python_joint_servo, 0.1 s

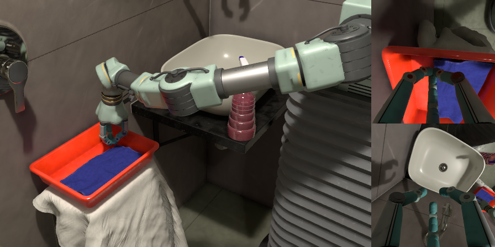R joints 123 19 -108 50 -111 133 70, 591 -198 1166, 0 0 -100, 0 100 0, 30, tips 0 -23 147, 20 12 147, -20 12 147. L joints 68 31 -71 45 95 -88 73, 660 351 734, 14 1 -99, -82 -56 -12, 0, tips 0 6 146, 7 -4 147, -6 -5 147. Torso joints 306. Camera -185 1056 1482, 52 -66 -54, -79 -61 -1
right.servo_j([2.152, 0.326, -1.887, 0.864, -1.940, 2.328, 1.230])
right.gripper.move(0.030)
right.move_thumb(0.000, -0.023, 0.147)
right.move_index(0.020, 0.012, 0.147)
right.move_middle(-0.020, 0.012, 0.147)
left.servo_j([1.193, 0.542, -1.242, 0.790, 1.667, -1.539, 1.277])
left.gripper.move(0.000)
left.move_thumb(0.000, 0.006, 0.146)
left.move_index(0.007, -0.004, 0.147)
left.move_middle(-0.006, -0.005, 0.147)
torso.move(0.306)

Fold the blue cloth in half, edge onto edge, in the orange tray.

left.servo_j([1.195, 0.551, -1.239, 0.790, 1.675, -1.549, 1.292])
left.move_thumb(0.000, 0.007, 0.145)
left.move_index(0.005, -0.002, 0.144)
left.move_middle(-0.004, -0.003, 0.145)
